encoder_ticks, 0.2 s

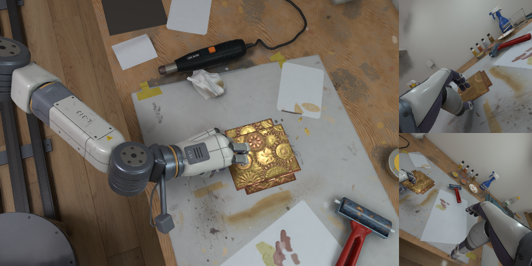R joints 68 44 -44 108 53 -98 44, 586 -227 217, 0 0 -100, 100 0 0, 96, tips 15 -12 123, 21 106 124, 4 106 125, -13 107 122, -28 104 102. L joints 51 20 -66 87 -10 -62 72, 703 46 31, 53 0 -85, -85 1 -53, 31, tips 15 -24 124, 24 -70 125, 6 -70 125, -10 -40 66, -21 -39 60. Torso joints 586. Camera 547 -95 694, 16 31 -94, 95 -31 6
2819,2551,1545,3275,2647,932,2550,96,15,-12,123,21,106,124,4,106,125,-13,107,122,-28,104,102,2628,2277,1292,3042,1938,1341,2867,31,15,-24,124,24,-70,125,6,-70,125,-10,-40,66,-21,-39,60,586

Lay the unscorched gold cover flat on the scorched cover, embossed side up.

2821,2551,1545,3275,2648,931,2550,96,15,-12,123,21,106,124,4,106,125,-13,107,122,-28,104,102,2629,2301,1295,3134,1953,1266,2855,38,15,-20,124,24,-73,125,6,-74,125,-10,-40,66,-21,-39,60,585
